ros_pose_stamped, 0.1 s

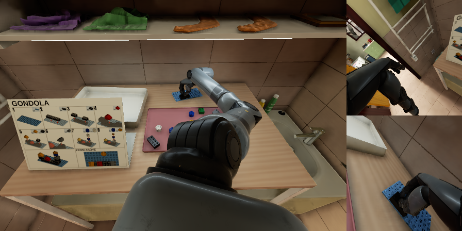R 205 -833 42, 10 -4 -99, 79 -61 10, 5, tips 19 39 121, 25 60 124, 6 59 123, -14 43 56. L 551 87 349, 0 0 -100, -100 0 0, 96, tips 17 13 122, 29 -106 123, 6 -107 125, -18 -107 121. Base. Head -75 45. Camera 71 -78 594, 19 -69 -70, -96 -27 0
right_pose: {position: {x: 0.2049, y: -0.8326, z: 0.0416}, orientation: {x: 0.897, y: 0.439, z: 0.037, w: 0.039}}
right_gripper: {position: 0.0045}
right_thumb: {thumb_x: 0.0194, thumb_y: 0.0385, thumb_z: 0.1205}
right_index: {index_x: 0.0247, index_y: 0.0599, index_z: 0.1238}
right_middle: {middle_x: 0.0056, middle_y: 0.0591, middle_z: 0.1229}
right_ring: {ring_x: -0.0136, ring_y: 0.0431, ring_z: 0.0563}
left_pose: {position: {x: 0.5513, y: 0.0868, z: 0.3487}, orientation: {x: 0.707, y: -0.707, z: 0.000, w: 0.000}}
left_gripper: {position: 0.0960}
left_thumb: {thumb_x: 0.0169, thumb_y: 0.0127, thumb_z: 0.1220}
left_index: {index_x: 0.0291, index_y: -0.1060, index_z: 0.1235}
left_middle: {middle_x: 0.0056, middle_y: -0.1069, middle_z: 0.1246}
left_ring: {ring_x: -0.0180, ring_y: -0.1070, ring_z: 0.1210}
base: {forward: 0.0000, left: 0.0000, turn_left: 0.000}
head: {pan: -1.302, tilt: 0.779}

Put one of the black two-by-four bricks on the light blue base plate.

right_pose: {position: {x: 0.2049, y: -0.8325, z: 0.0404}, orientation: {x: 0.897, y: 0.439, z: 0.038, w: 0.038}}
right_gripper: {position: 0.0000}
right_thumb: {thumb_x: 0.0197, thumb_y: 0.0532, thumb_z: 0.1146}
right_index: {index_x: 0.0238, index_y: 0.0504, index_z: 0.1201}
right_middle: {middle_x: 0.0056, middle_y: 0.0519, middle_z: 0.1195}
right_ring: {ring_x: -0.0135, ring_y: 0.0432, ring_z: 0.0563}
left_pose: {position: {x: 0.5516, y: 0.0866, z: 0.3485}, orientation: {x: 0.707, y: -0.707, z: 0.000, w: 0.000}}
base: {forward: 0.0000, left: 0.0000, turn_left: 0.001}
